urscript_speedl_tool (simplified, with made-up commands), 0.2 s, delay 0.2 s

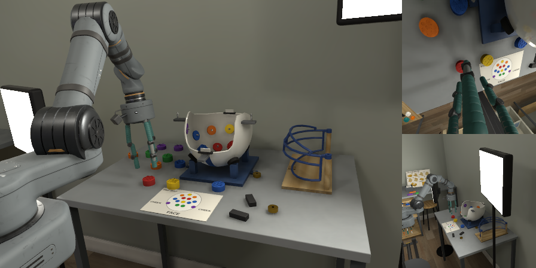R -194 357 912, 11 99 -13, 99 -9 13, 61. Base. Camera 437, -2 29 96, 100 7 0

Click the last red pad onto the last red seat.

speedl(in_tool([0.001, -0.001, 0.004, -0.01, -0.01, 0.02]), a=5)
rq_move(134)
set_base([0.000, 0.000, 0.00])
